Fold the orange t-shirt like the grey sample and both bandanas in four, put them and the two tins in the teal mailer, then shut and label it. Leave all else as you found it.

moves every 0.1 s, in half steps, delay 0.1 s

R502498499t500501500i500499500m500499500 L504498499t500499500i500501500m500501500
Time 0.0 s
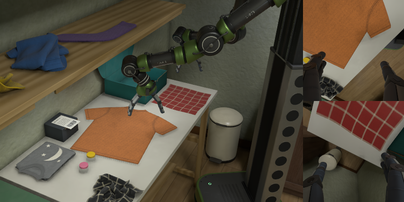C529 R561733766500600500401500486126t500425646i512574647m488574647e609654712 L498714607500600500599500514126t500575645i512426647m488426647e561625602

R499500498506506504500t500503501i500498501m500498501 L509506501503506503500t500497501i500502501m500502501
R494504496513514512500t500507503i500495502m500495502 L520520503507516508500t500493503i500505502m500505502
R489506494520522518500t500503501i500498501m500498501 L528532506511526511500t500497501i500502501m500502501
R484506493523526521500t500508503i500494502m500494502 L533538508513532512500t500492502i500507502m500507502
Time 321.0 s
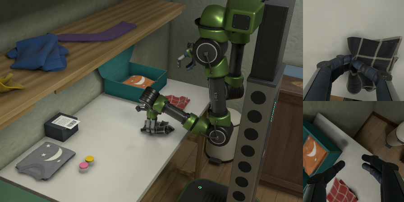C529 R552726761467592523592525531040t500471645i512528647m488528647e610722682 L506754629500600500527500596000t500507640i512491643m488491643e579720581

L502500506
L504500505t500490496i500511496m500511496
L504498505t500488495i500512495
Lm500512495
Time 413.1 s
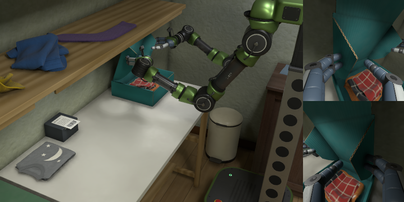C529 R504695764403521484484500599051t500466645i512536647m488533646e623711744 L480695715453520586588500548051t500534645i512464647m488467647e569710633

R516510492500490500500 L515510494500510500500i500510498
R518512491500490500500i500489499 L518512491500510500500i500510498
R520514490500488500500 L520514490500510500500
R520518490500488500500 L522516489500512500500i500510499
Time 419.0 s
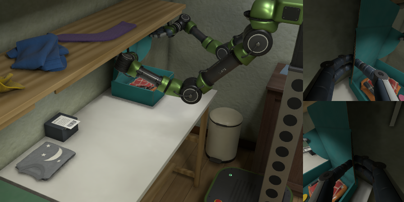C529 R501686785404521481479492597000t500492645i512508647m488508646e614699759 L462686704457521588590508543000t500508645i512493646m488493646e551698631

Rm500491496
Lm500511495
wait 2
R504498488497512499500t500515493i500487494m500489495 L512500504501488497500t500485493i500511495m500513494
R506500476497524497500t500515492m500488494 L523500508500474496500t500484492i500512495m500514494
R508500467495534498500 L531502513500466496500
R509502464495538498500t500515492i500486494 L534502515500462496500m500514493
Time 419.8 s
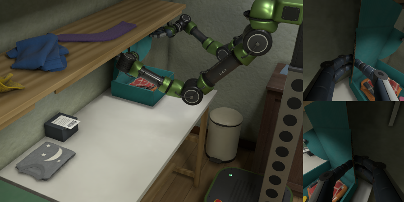C529 R501686784403521486484493598000t500493645i512508647m488508646e615702757 L462686705452521585588507548000t500507645i512493646m488493647e554701631

R507502463495540498500 L534502516502460495500
R506504461494540500500 L535504518504460494500
R505504459494542500500 L536506520504458494500
R505506457492542501500 L536506520507458495500
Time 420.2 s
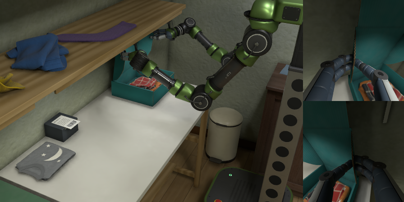C529 R502687779403523507506496600000t500493645i512508646m488508646e622709746 L467687707435523572575504566000t500507645i512493646m488493647e566709632

R505506457493540503500 L536508520507460495500
R503508460493540503500 L535510518507460495500
R504510462493538505500 L535510518509462494500
R506510461491536506500 L537512518509464496500
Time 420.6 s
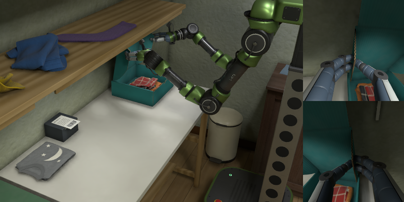C529 R503688774406523526527500596000t500493645i512507646m488508646e628715736 L472688710422522558560500580000t500507645i512493646m488493647e578714634

R512514465494526507500 L536514509508474499500
R519518471496516506500 L535520501507484502500
R525522477498506507500 L534522493507494502500
R526526479498502507500 L532526489505498502500
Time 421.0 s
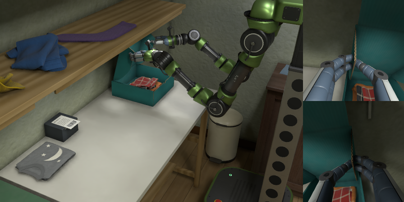C529 R505690768412521543545505589000t500493645i512507646m488508646e633718730 L477690712412520543542495590000t500507645i512493646m488493647e587717634

R529528480501500508500 L532528489506500504500
R527530481501500508500 L532532487507500508500
R529534482504498509500 L532534487507502508500
R528534483504498509500 L529534486506502509500
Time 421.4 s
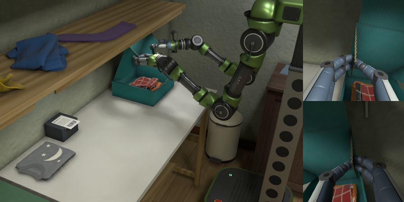C529 R509694765412516545546507588000t500493645i512507646m488508646e641720726 L482694710411516542541493591000t500508645i512493646m488492647e594720630

R519526488 L522526491
hold
hold
R501504497
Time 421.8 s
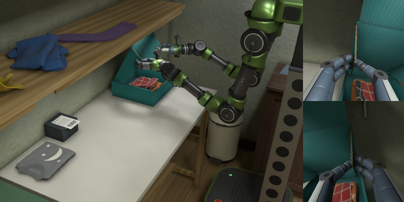C529 R513698763411511545546508588000t500493645i512507646m488508646e647721724 L486698708410511542542492591000t500507645i512493646m488492647e599721627

hold
Lt500485492i500511495m500516492
R505508496500498500500i500487495m500486494 L506508498501502502500
R512516491501498504500 L513518495503502503500
R519526488503498507500 L520526490505502507500
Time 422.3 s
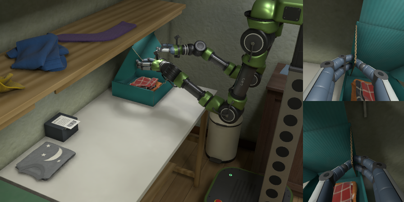C529 R513698763411511545546508588000t500493645i512507646m488508646e647721724 L486698708410510543542492590000t500508645i512493645m488493647e600721627

R523530487504498509500 L526532490506502509500
R523532487504498509500 L525534488506502509500
R523534489506496509500 L523534489504502509500
R522536489506496509500 L522536489503504507500
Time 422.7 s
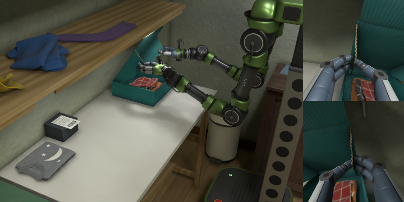C529 R516702762411505545545509589000t500493645i512507646m488508647e652722722 L489702706410505543543491590000t500508645i512493645m488493647e605722624

R520536490505496507500 L520538490503504507500i500510496
R518538491505496507500 L519538488503504507500
R516538492505496507500 L517538489503504507500
R517538493505496507500 L515540490503504507500
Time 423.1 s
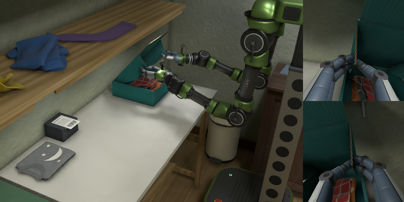C529 R520708760410499543543508590000t500493645i512507646m488508647e657722720 L493708705410499544544492589000t500508645i512493645m488493647e609722621

R517538493505496507500 L516540492503504507500
R515540494505496507500 L514540492503504507500
R513540495507496506500 L512540491501504508500
R511540496507496506500 L512540491501504508500
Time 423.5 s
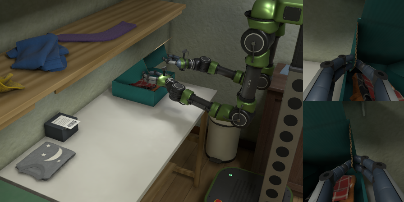C529 R522713759409495542542508591000t500493645i512507646m488508647e660722719 L495713703411495546546492588000t500508645i512493645m488492647e612722620

R511540496507496506500t500514493m500485492 L510542492501504508500
R509534496504496505500 L509534494502504506500
hold
L504512499
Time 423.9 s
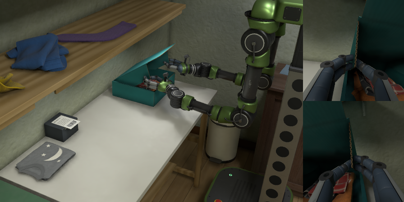C529 R525720759409489540540506592000t500493645i512507646m488508646e661722718 L497720702413489547548494587000t500508645i512493645m488492647e613722619

R499504498 Li500509497m500517491
hold
hold
hold
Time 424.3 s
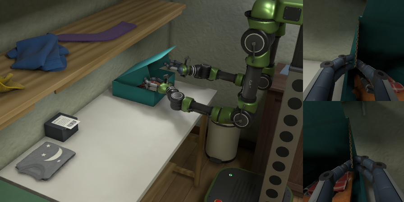C529 R525721759409488540539506592000t500493645i512507646m488508646e662722718 L497721701413488548549494587000t500507645i512493645m488492647e613722619

R491500504 L493500505
R483500507501498497500 L484500508498500501500
R477500511 L477500511
R475500512503500497500 L475502512496500500500
R475500514 L474500510
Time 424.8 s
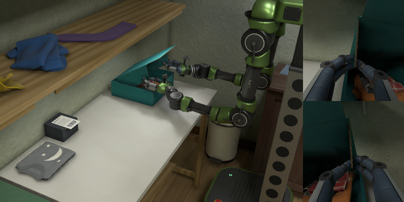C529 R524721759409489539539506592000t500493645i512507646m488508646e659722719 L496721702413488548549494587000t500507645i512493645m488492647e611722620

R477500513 L476500510
R477500513501500497500 L476500510498500501500
R477498513 L475500512498500501500
R477498513503500497500 L475500512496500501500
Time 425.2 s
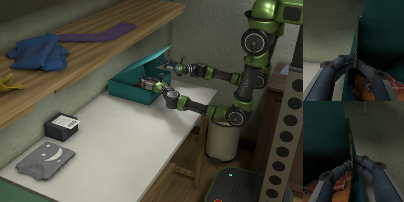C529 R519721762409489540539504592000t500493645i512507646m488508646e655722721 L491721704413489548548496587000t500507645i512493645m488493647e607722622

R477500513 L474500510
R477500513 L474500510496500500500
R477500513502500499500 L476500510
R477498513 L477500511497498499500
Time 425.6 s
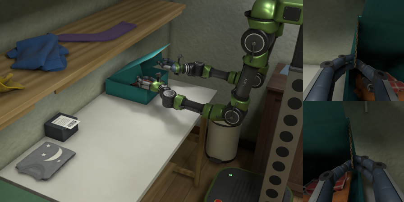C529 R515721764409489540540503592000t500493645i512507646m488508646e651722723 L487721706413488548548497587000t500507645i512493645m488493647e603722624

R477498513503502497500 L478500511
R484500508 L484500508498500501500
L491500504
hold
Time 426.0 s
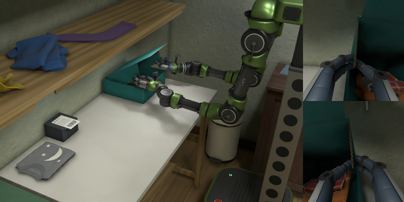C529 R511721767409489540540501592000t500493645i512507646m488508646e647721724 L483721708413489547548498588000t500507645i512493645m488493647e599721626

hold
L500500500499500498500
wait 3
Rt500507497i500494498m500492496
Rt500499500i500499500m500499500
Rt500499500i500501500m500502500
R500498500t500498500i500503500m500503500 Lt500486493i500509497m500518490
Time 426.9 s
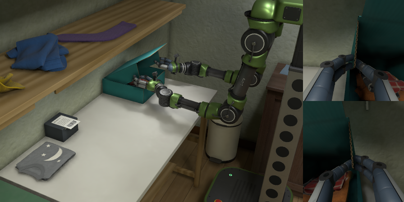C529 R511722767409489540540501591000t500491645i512508647m488509647e647721725 L482721708413489548548499588000t500507645i512493645m488493647e599721626

Rt500497500i500504500m500504500
Rt500494500i500505500m500505500
Ri500505499m500505499
Ri500503500m500502500
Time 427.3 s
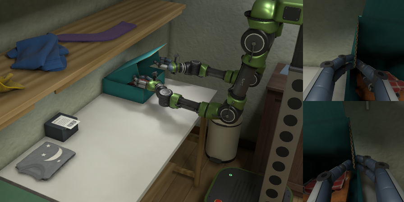C529 R511721767409490540540501592009t500487645i512513647m488514647e647721725 L482721708413489548548499588000t500507645i512493646m488493647e599721626

Rt500498500
hold
Rt500494500i500505500m500505500
hold
hold
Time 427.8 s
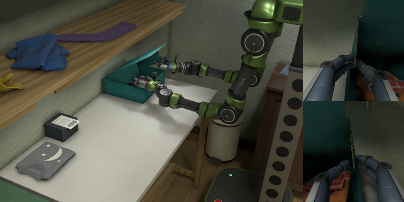C529 R511721767409490540540501592018t500482645i512517647m488517647e647721725 L482721708413489548548499588000t500507645i512493646m488493647e599721626

hold
R520496490
R550492474
R574482458499494498500t500502500i500498500m500498500
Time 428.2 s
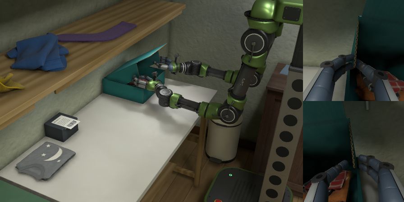C529 R512721766409490540540501591024t500479645i512520647m488520647e648721724 L482721708413489548548499588000t500507645i512493646m488493647e599721626

R581470450499486496500t500505499i500496499m500495499
R571458446499478492500t500501500i500498500m500498500
R557448443498474490500t500505498i500495498m500495498
R540438437497472488500t500501500i500499500m500499500
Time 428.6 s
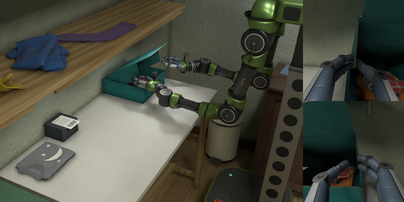C529 R524716758406493533533500594018t500482645i512517646m488517646e659722719 L482721708413489548548499588000t500507645i512493646m488493647e599721626

R525432432497470488500t500505499i500496499m500495499
R512428426497470488500t500498501i500502501m500501501
R501426422497470488500t500503499i500497499m500497499
R494424421499472487500t500500501i500499501m500499501
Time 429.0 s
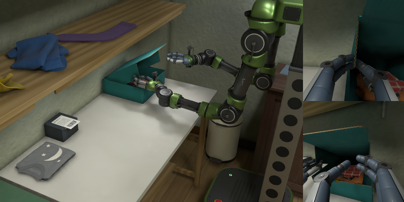C529 R528706746401500517517500599014t500484644i512515646m488515646e663722717 L482721708413489548548499588000t500507645i512493646m488493647e599721626

R489422418500472489500t500502500i500499500m500498500
R482422417500472489500t500505498i500496499m500495499
R473424416498472490500t500499500i500501500m500500501
R466426419501472491500t500502499i500498499m500498499
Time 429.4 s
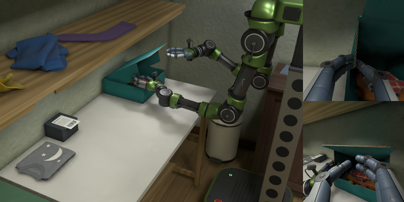C529 R526693732400507501501500600007t500488643i512513645m488511646e657722720 L482721708413489547548499588000t500507645i512493646m488493647e599721626

R459432424501472491500t500498502i500499501m500499501
R454444432501474491500t500501502i500498501
R447456443500480494500i500498501
R443470454500486494500t500502499i500498499m500497499
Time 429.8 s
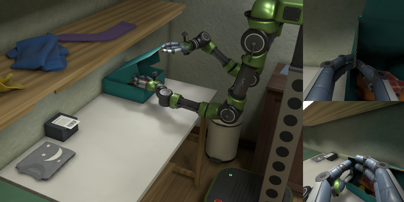C529 R519683720402512486486500599007t500487645i512512646m488511647e644721723 L482721708413489547548499588000t500507645i512493646m488493647e599721626

R440482463500490494500t500509496i500493497m500492497
R439492470500492496500t500502499i500499499m500498499
R435498476501494497500t500505498i500497499m500497498 Li500508497m500519489
R446500483t500507497i500495498m500495498
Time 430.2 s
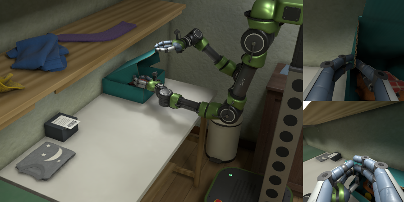C529 R509680713403515480480500598000t500492643i512508645m488506645e632718725 L482721708413489547548499588000t500507645i512493646m488493647e599721626

R466500490
Rt500504498i500496499
R497498499t500493504i500505503m500506503
Ri500505503
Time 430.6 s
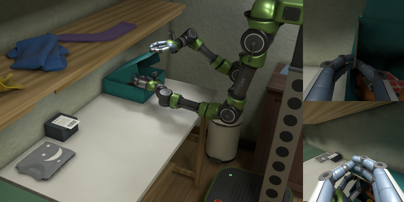C529 R503681711403516479479500598000t500496642i512505644m488504644e626716725 L482721708413489548548499588000t500507645i512493646m488493647e599721626

Rm500505502
R502500499
R504506499501500497500
R504514499502500495500
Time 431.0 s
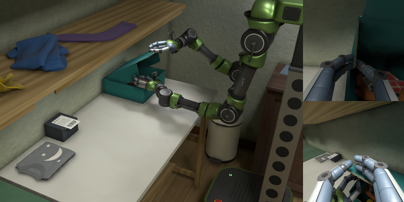C529 R503681711403516479479500598004t500489646i512510646m488510647e626716725 L482721708413489548548499588000t500507645i512493646m488493647e599721626

R506520498502500493500
R506522498501500491500
R506520498502500488500
R506518498502500488500
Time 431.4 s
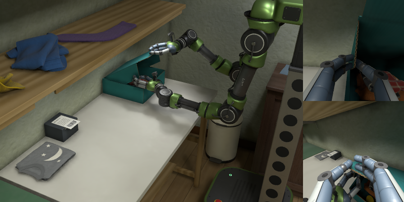C529 R503684711404520480479500598004t500489646i512510646m488510647e627716725 L482721708413489548548499588000t500507645i512493646m488493647e599721626

R506518498502500488500
R507518497502500488500
R505520496502500488500m500501500
R505520496502500488500
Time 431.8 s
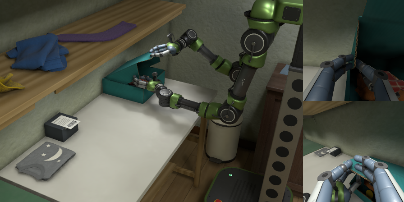C529 R504687711406526480479500598003t500489646i512510646m488509646e626716725 L482722708413489548548499588000t500507645i512493646m488493647e599721626

R504522499502500488500
R504522499503500486500
R502522499502500488500m500502501
R500522500502500488500
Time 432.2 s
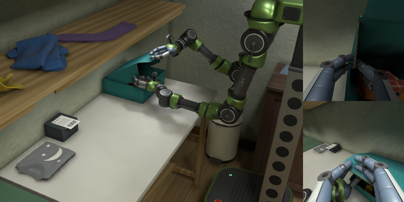C529 R504690710408533480479500598003t500489646i512510646m488509646e626716725 L482722708413489548548499588000t500507645i512493646m488493647e599721626

R500522500503500490500m500503502
R500522500503500490500m500504502
hold
R500510500m500505502
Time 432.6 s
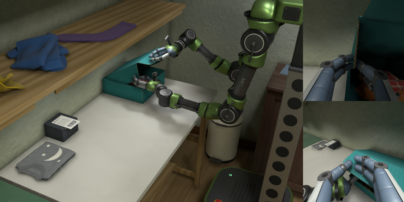C529 R504693710409538481479500598003t500489646i512510646m488508646e625715725 L482722708413489548548499588000t500507645i512493646m488493647e599721626

hold
Rm500506503
hold
hold
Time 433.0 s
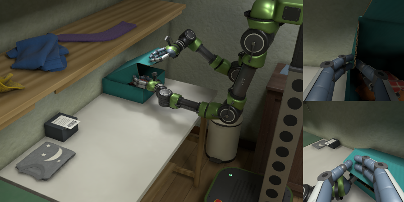C529 R504694710410539481479500598003t500489646i512510646m488508646e625715725 L482722708413489548548499588000t500507645i512493646m488493647e599721626

Rm500506503
hold
R499506503m500507503
R497514503499500498500
R495520504
